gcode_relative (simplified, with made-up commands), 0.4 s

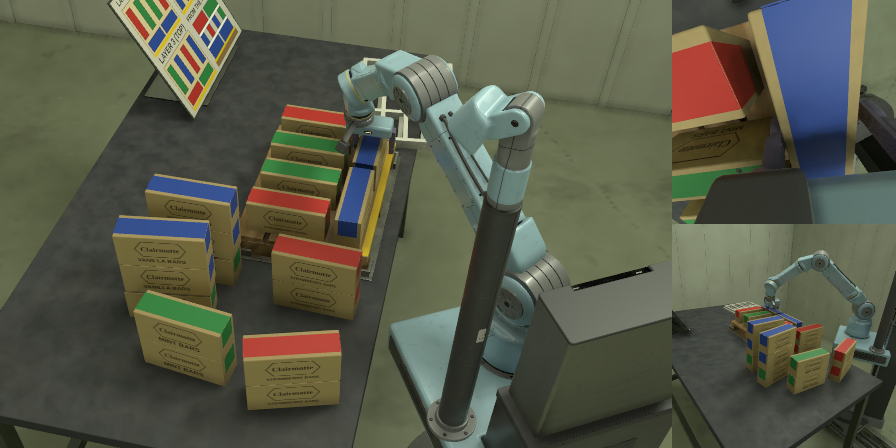R 656 114 842, 15 -9 -99, -51 -86 1, 72. Base. Camera -735 663 2072, 66 -24 -71, -31 -95 3

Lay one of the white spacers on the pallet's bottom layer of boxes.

G91 G1 X4.8 Y0.1 Z48.5 A0.0 B-0.5 C0.5 S71.9
